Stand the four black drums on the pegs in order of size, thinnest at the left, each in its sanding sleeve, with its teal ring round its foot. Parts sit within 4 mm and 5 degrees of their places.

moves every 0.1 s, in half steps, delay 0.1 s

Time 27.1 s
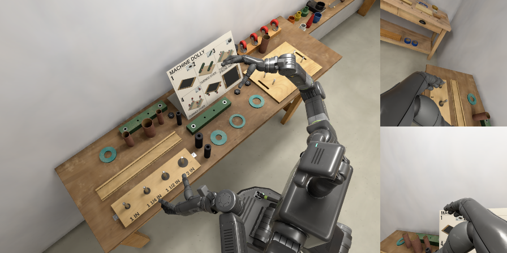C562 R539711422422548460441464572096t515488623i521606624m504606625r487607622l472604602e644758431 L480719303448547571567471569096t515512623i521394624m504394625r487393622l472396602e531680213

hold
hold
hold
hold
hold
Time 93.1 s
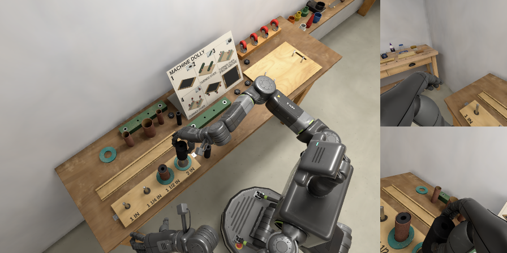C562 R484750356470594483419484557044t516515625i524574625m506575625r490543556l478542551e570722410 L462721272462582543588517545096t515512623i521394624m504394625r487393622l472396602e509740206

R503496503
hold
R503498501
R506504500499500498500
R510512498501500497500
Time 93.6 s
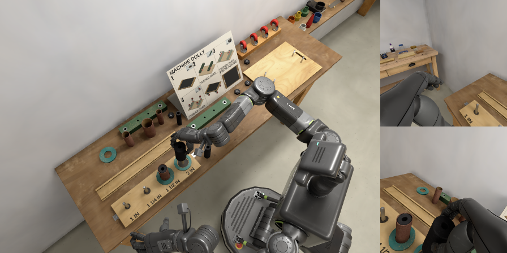C562 R483750356469594483419484557044t516515625i524575625m506575625r490543556l478542551e570722409 L463721272462582543588517545096t515512623i521394624m504394625r487393622l472396602e509740206

R508518499
R506518500
R503520501
R503528503
R503544501
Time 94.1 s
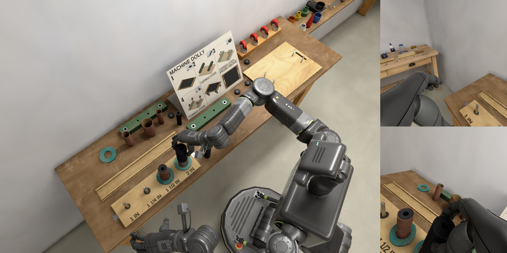C562 R484755355471594484419485557044t516515625i524574625m506575625r490543556l478542551e570724409 L463721272462582543588517545096t515512623i521394624m504394625r487393622l472396602e509740206

R504556500
R504556500
R503548501
R503534501
R503522501
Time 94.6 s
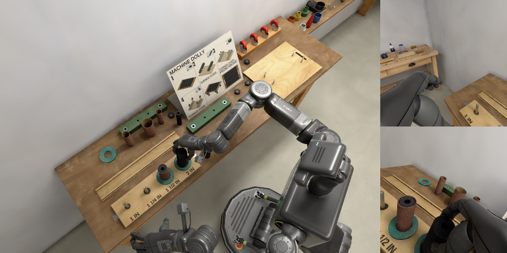C562 R484768355471594484419485557044t516515625i524575625m506575625r490543556l478542551e570731410 L462721272462582543588517545096t515512623i521394624m504394625r487393622l472396602e509740206

R504508500
Rt500515498
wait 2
Rt500508499i499496499m500496499
R503500501t501500500i500500501m500499500
Rt500499500i500501500m500501500
R503496501t500498500i500501500m500502500
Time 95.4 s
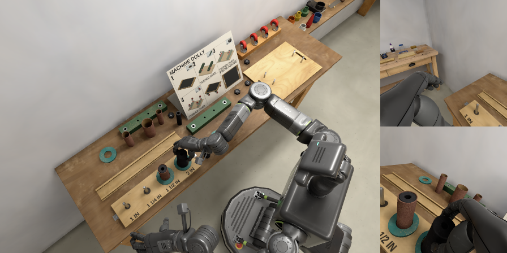C562 R484770355470594484419485557046t516514625i524576626m506575625r490543556l478542551e570732410 L463721272462582543588517545096t515512623i521394624m504394625r487393622l472396602e509740206

R503488501t500498500i500502500m500502500
R503474501t500498500i500503500m500503500
R509460501t500493500i500509500m500509500r500500503l501498502
R517450500t499492500i500511500m500511500r500499504l500499503
R538452498r500498507l501498506
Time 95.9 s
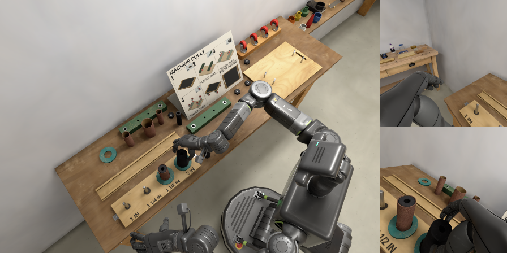C562 R485765355471594484419485557058t516509625i524582626m506582626r490542557l478541552e570730411 L462721272462582543588517545096t515512623i521394624m504394625r487393622l472396602e509740206

R556462500l500499504
R559474499t500499500r500500504
R549484501r500500502l500500502
R528492500r500500502
R511496502l500500502
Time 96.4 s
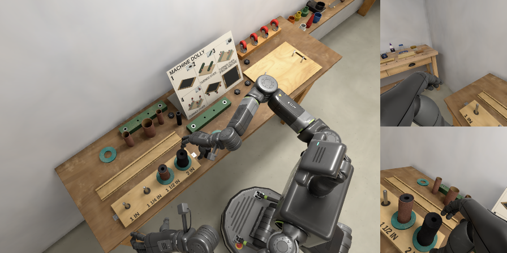C562 R496759355470594484419484557069t515504625i524588626m506588625r490541564l478540557e574726414 L463721272462582543588517545096t515512623i521394624m504394625r487393622l472396602e509740206

Rr500500502
hold
Rl501499501
hold
hold
R505498502
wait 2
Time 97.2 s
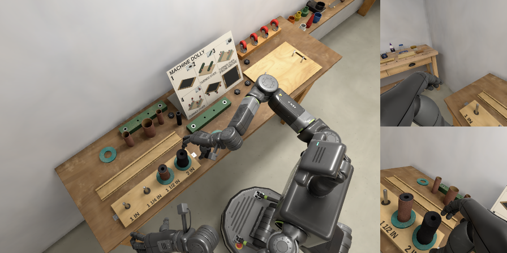C562 R497759355471594484419485557069t515504625i524588626m506588625r490541566l479539560e575725415 L463721272462582543588517545096t515512623i521394624m504394625r487393622l472396602e509740206

hold
hold
B501504497
B502511493
B503521487
B505529482
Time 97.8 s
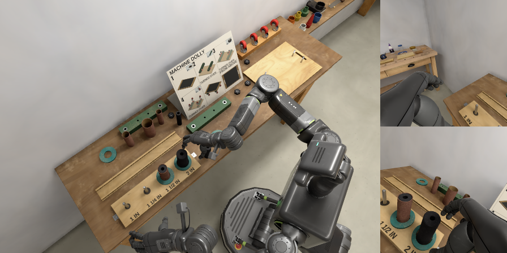C562 R496758355470594484420485558069t515504625i524588626m506588625r490541566l479539560e575726414 L461721273462582543588518543096t515512623i521394624m504394625r487393622l472396602e507740205

B507537477
B508544473
B509550468
B511555465
R502498499 B512559463
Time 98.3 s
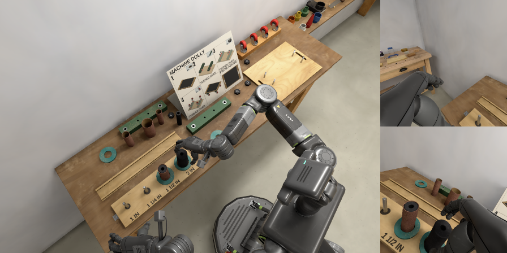C562 R487759349469594487426485565069t515504625i524588626m506588625r490541566l479539560e572726402 L444721270467582547592517535096t515512623i521394624m504394625r487393622l472396602e486740199

B513563461
B513564459
B513565458
B513565458
B513565459
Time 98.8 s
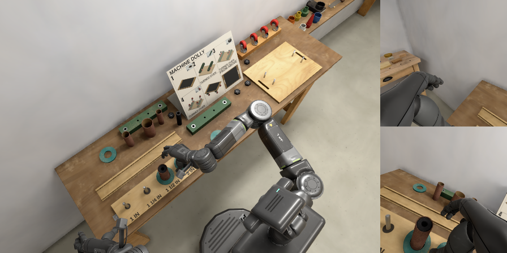C562 R472759342468594492436485575069t515504625i524588626m506588625r490541566l479539560e564726382 L418721270474582551596517521096t515512623i521394624m504394625r487393622l472396602e450740194

B513562461
B512558464
B511553466
B509547469
B507541474
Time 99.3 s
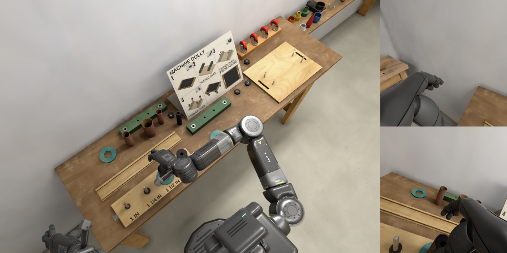C562 R457759337467594496446485583069t515504625i524588626m506588625r490541566l479539560e554726365 L394721273481582554598517508096t515512623i521394624m504394625r487393622l472396602e415740194

B506535478
B505527483
B503518488
B501509495
hold
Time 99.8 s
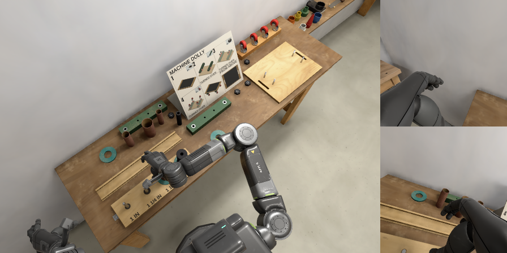C562 R450759336467594498452485586069t515504625i524588626m506588625r490541566l479539560e548726356 L383721276485582555599517502096t515512623i521394624m504394625r487393622l472396602e397740196

hold
hold
hold
hold
hold
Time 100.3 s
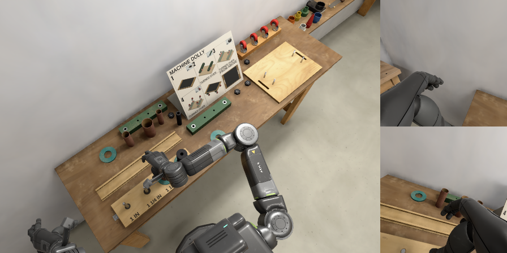C562 R451759336466594498452485586069t515504625i524588626m506588625r490541566l479539560e547726356 L384721276484582555598517502096t515512623i521394624m504394625r487393622l472396602e396740196

hold
hold
R515482507t500496500i500505500m500505500
R528470517501500497500t500491500i500510500m500510500 L502498499
R554468535500502494500t500488500i500512500m500513500
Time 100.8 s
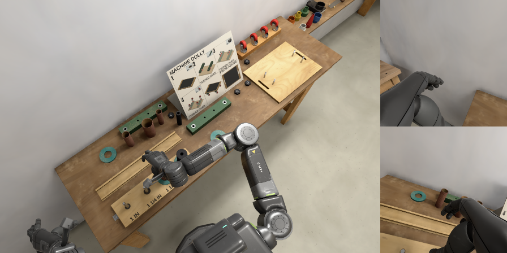C562 R452757337466594498452485586074t515502625i524591626m506591626r490541566l479539560e548725356 L383721276484582555598517502096t515512623i521394624m504394625r487393622l472396602e396740196

R576480548499504492500
R591490560501504491500
R596498562500504489500i500501500
R596504562500504489500
R594508561499504487500
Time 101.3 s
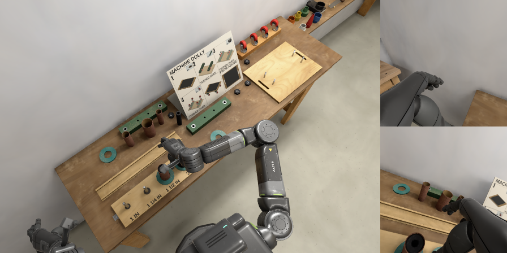C562 R471754350474596499453488588095t515492624i524602626m506602626r490541566l479539560e566723359 L384721276484582555598517502096t515512623i521394624m504394625r487393622l472396602e396740196

R593512559501504487500
R594512563501504487500
R594514563501504487500
R594516561501504487500
R594518561501504487500
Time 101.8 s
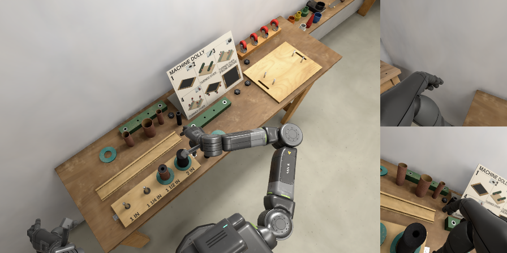C562 R495757365484599501455492589095t515492624i524601626m506602626r490541566l479539560e589726356 L383721276484582555598517502096t515512623i521394624m504394625r487393622l472396602e396740195

R592518562501506487500
R592518562500506489500
R591520560500504489500
R591520560500504489500
R586518557501504491500
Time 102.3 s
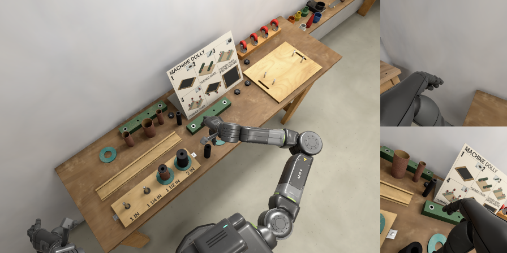C562 R518762381494600501458496591095t515492624i524601626m506602626r490541566l479539560e607730350 L384721276484582555598517502096t515512623i521394624m504394625r487393622l472396602e396740195

R572516548502502493500e545504472
R554512535e532500477
R531506520501500497500
hold
hold
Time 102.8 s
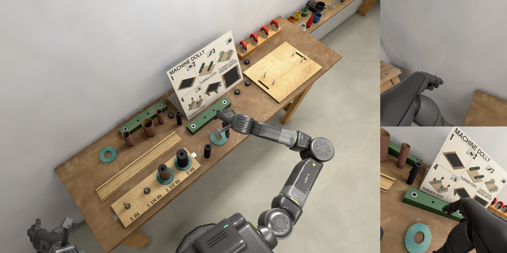C562 R532766390498600502459498591095t515492624i524601626m506602626r490541566l479539560e617731343 L384721276484582555598518502096t515512623i521394624m504394625r487393622l472396602e396739195

hold
hold
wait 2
R497498499
hold
hold
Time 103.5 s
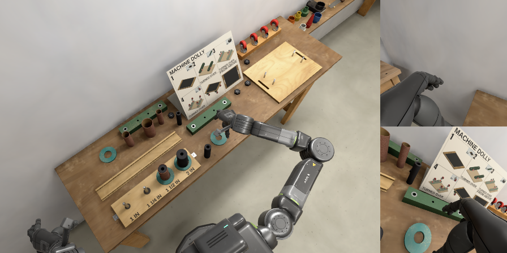C562 R531766390499600502459498591095t515492624i524601626m506602626r490541566l479539560e617731343 L384721276484582555598517502096t515512623i521394624m504394625r487393622l472396602e396739195

hold
R499524498
R497552497
R495584498
R493598498
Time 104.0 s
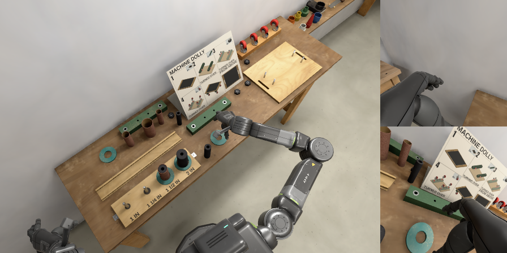C562 R531771390499600502459498591095t515492624i524601626m506602626r490541566l479539560e617732343 L384721276484582555598517502096t515512623i521394624m504394625r487393622l472396602e396739195

R493600498
R496590500500502500500
R500568500
R502544499
R502520499
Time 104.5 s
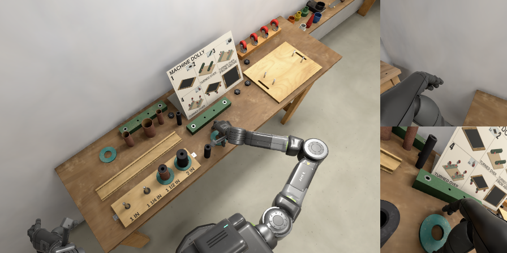C562 R529793390499600502460498592095t515492624i524601626m506602626r490541566l479539560e616738344 L384721276484582555598517502096t515512623i521394624m504394625r487393622l472396602e396739195

hold
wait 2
Rt500504501i499500500m500498500
Rt500509501i500494500m500492500
Rt500513500i500491500m500488500
Ri500491499m500488500
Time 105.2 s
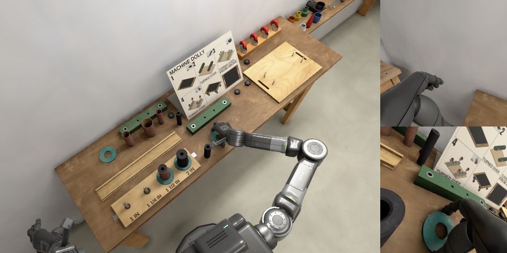C562 R529796390499600502460498592092t515493624i524600626m506601625r490541566l479539560e616739344 L384721276484582555598517502096t515512623i521394624m504394625r487393622l472396602e396739195

Rt500511500i500492499m500495500
Rt500503501i500502500m500499500
Rt500507501i500500501m500496500r500500498l500500498
Rt500512502i499497501m500494500r500500497
R500498500l501500497
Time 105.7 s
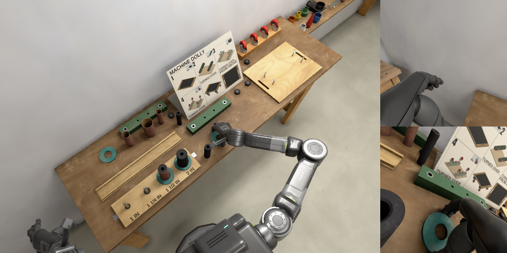C562 R529795390499600502460498592082t515498624i524594626m506594625r490541566l479539559e616739344 L384721276484582555598517502096t515512623i521394624m504394625r487393622l472396602e396739195

R500478500t500513501i500496500m500493500r500500497
R500450500502498499500r500500497l501501497
R495414498502494499500
R489392489500490500500m500492500r500500497l500500498e499468503
R478380482500488500500l500500498e490464508 Le500502504
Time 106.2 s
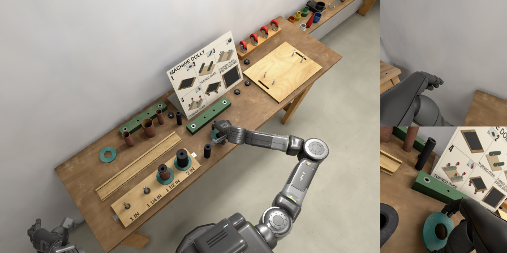C562 R529787390499600502459498591079t515499625i524594626m506594625r490541561l479540555e616737344 L384721276484582555598517502096t515512623i521394624m504394625r487393622l472396602e396739195

R470384473500486500500r500500497l500500498
R454390464500484500500
R444406453500482500500r499501498l500501498
R430416445500480500500
R423432437500478500500
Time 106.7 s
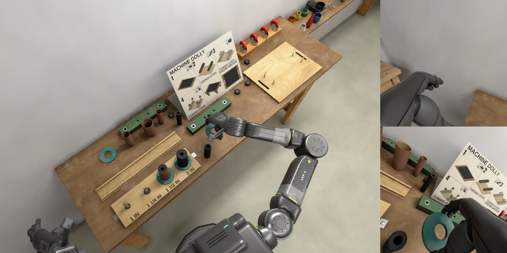C562 R520760382499600502447498585079t515499625i524593626m506594626r490541558l479540552e610729348 L384721276484582555598518502096t515512623i521394624m504394625r487393622l472396602e396740196

R414448432500478500500r500501499l500501499e430464529
R410462427500478500500
R407474424498478501500
R407484424498478501500r500501499
R407494424498476501500
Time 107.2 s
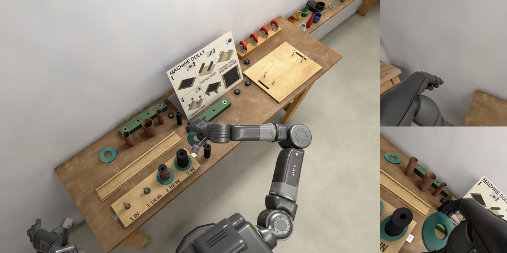C562 R499748366499600502432498574079t515499625i524593626m506594626r490542557l478541551e592721355 L384721276484582555598517502096t515512623i521394624m504394625r487393622l472396602e396740196

R406502422500476500500
R406510422501476502500
R407514424501476502500e407490503
R407518424498476501500e405492497
R410520425500478500500
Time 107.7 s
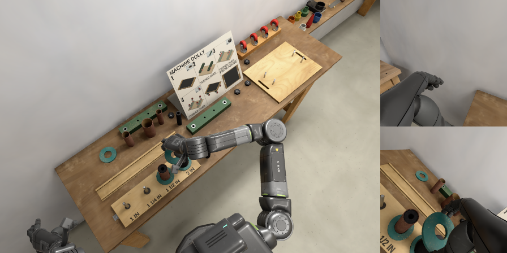C562 R475749346499600501419498558079t515499625i524593626m506594626r490543556l478541551e569718358 L383721276484582555598517502096t515512623i521394624m504394625r487393622l472396602e396740196

R410524425501478502500
R412528426501478502500
R412532426499478503500
R412534426499480503500
R412536426501480502500
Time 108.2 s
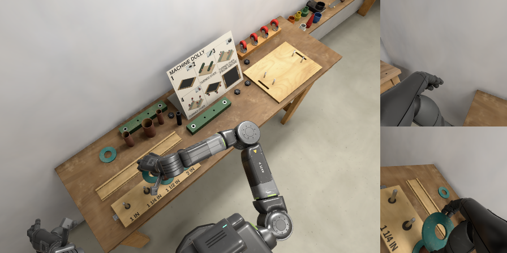C562 R452756328499600501409498542079t515499625i524593626m506594626r490543556l478541551e545719354 L383721276484582555598517502096t515512623i521394624m504394625r487393622l472396602e396740196

R413538428501482502500
R416538429501484502500
R419540432500486500500
R433534442500488500500
R450526457501492502500
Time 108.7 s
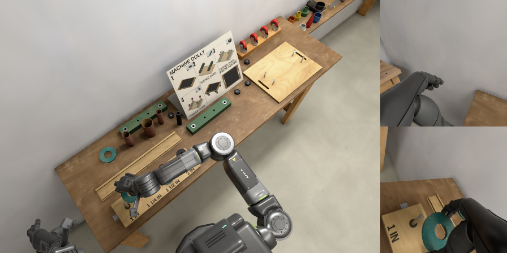C562 R430766310499600501404499528079t515499625i524593626m506594626r490543556l478541551e522724344 L383721276484582555598517502096t515512623i521394624m504394625r487393622l472396602e396740196

R474514478499496503500
R493504492
hold
R504496500501500502500
hold
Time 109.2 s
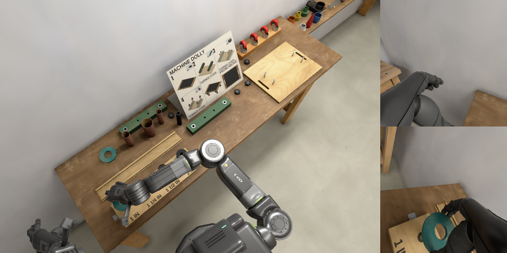C562 R422770305498600500403498524079t515499625i524593626m506594626r490543556l478541551e516726340 L383721276484582555598517502096t515512623i521394624m504394625r487393622l472396602e396740196

hold
R502510493
R503524484
R503540484
R503548492
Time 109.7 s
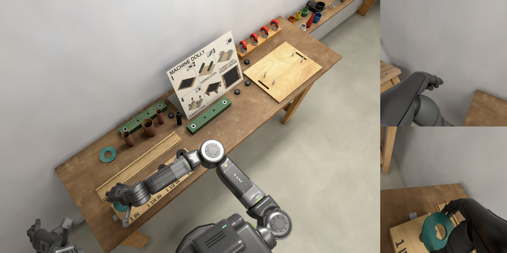C562 R422773303498600500403498524079t515499625i524593626m506594626r490543556l478541551e515727339 L383721276484582555598517502096t515512623i521394624m504394625r487393622l472396602e396740196

R504556499
R504554499
R502550499
R502540499
R502524499
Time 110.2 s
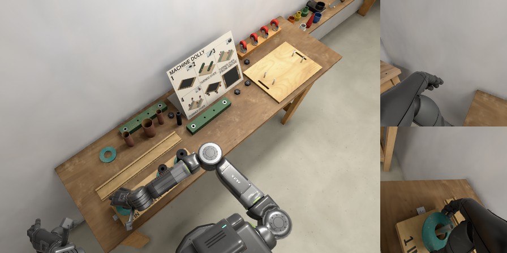C562 R422786302498600500403498524079t515499625i524593626m506594626r490543556l478541551e515734339 L383721276484582555598517502096t515512623i521394624m504394625r487393622l472396602e396740196

hold
hold
R504496500i499495501
hold
R504500500
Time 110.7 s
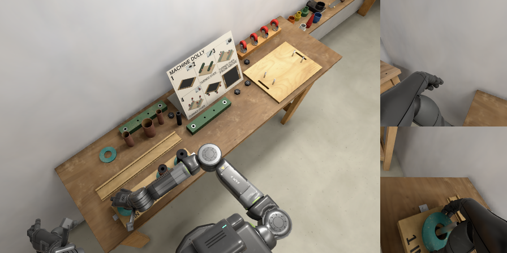C562 R422789302498600500403498524079t515499625i524593626m506594626r490543556l478541551e514736339 L383721276484582555598517502096t515512623i521394624m504394625r487393622l472396602e396740196

R503506501
R503508501
R503508501
R502504499
R502502499
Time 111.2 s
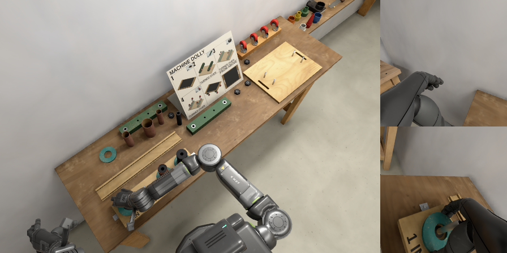C562 R422791303498600500403498524079t515499624i524593626m506593626r490543556l478541551e515737339 L383721276484582555598517502096t515512623i521394624m504394625r487393622l472396602e396740196

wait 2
Rt500506501i500498500m500496500
R504498499t501500500i500501500m500500501
Rt500499500m500501500
R504494499t500499500i500502500m500502500
R503480501t500498500i500502500m500502500
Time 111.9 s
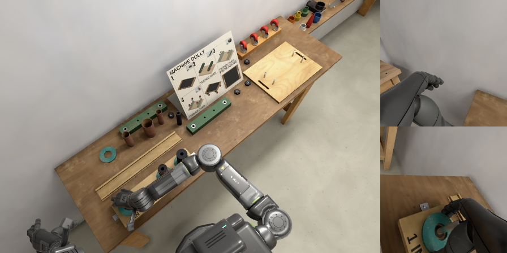C562 R422791302498600500403498524082t515497624i524594626m506594626r490543556l478541551e515737339 L383721276484582555598517502096t515512623i521394624m504394625r487393622l472396602e396740196

R503460501t500497500i500503500m500503500
R502436499t500495500i500505500m500507500r500500503l500499503
R504422500i500505500r500499504
R506422511r500498507l501498506
R511436530499504503500i500501500l500499503
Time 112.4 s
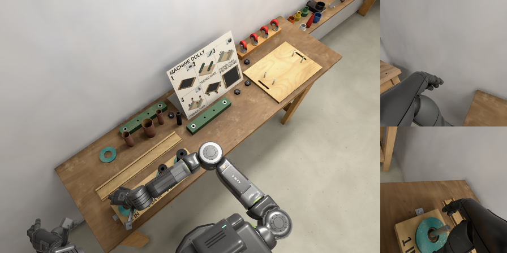C562 R422780303498600500403498524094t515492624i524601626m506601626r490542559l478541553e515731339 L383721276484582555598517502096t515512623i521394624m504394625r487393622l472396602e396740196

R521450561498514505500r500500503
R531458587497526510500r500500502l500500502
R538468601497534514500r500500502 L504496500
R541474602496536517500
R542480595496536517500r500500502l500500502
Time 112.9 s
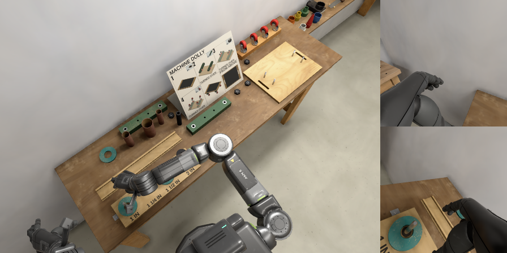C562 R427768318492600500408492538096t515491624i524602626m506602626r490541564l478539557e525726346 L383721276484582555598517502096t515512623i521394624m504394625r487393622l472396602e396740196

R541484591496536517500
R541486585497538516500l501500501e552516525
R542488583497538516500e551514521
R545490579496538517500e550514520
R544492575496536517500
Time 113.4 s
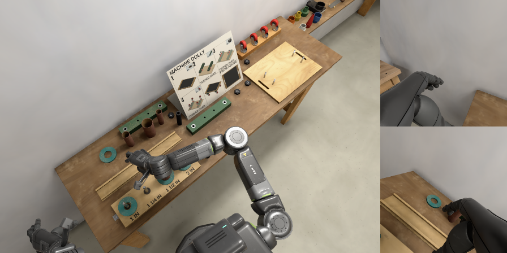C562 R436764341477597501427482565095t515492624i524602626m506602626r490541566l479539559e540728354 L383721276484582555598517502096t515512623i521394624m504394625r487393622l472396602e396740196

R545494573495536515500
R546492570497536514500
R548492570497538516500
R550492569497538516500
R551494568496536517500
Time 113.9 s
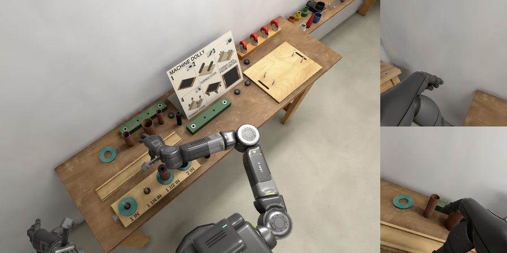C562 R447763360465594507454477585095t515492624i524602626m506602626r490541566l479539559e552731358 L383721276484582555598517502096t515512623i521394624m504394625r487393622l472396602e396740196

R553494568496536517500
R557496566496536517500
R559496565497538516500
R562496567497538516500
R564496568495538515500
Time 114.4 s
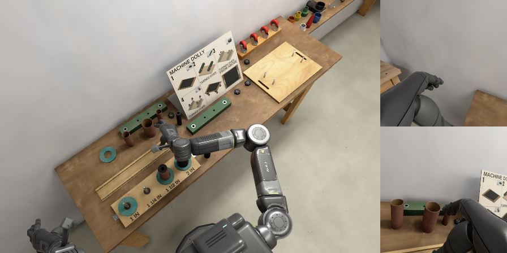C562 R459762377456588516486475596095t515492624i524602626m506602626r490541566l479539559e562734359 L383721276484582555598517502096t515512623i521394624m504394625r487393622l472396602e396740196

R569496570495538515500
R574496571496538517500
R579496573497536516500
R581498572497534514500
R573498562498526511500
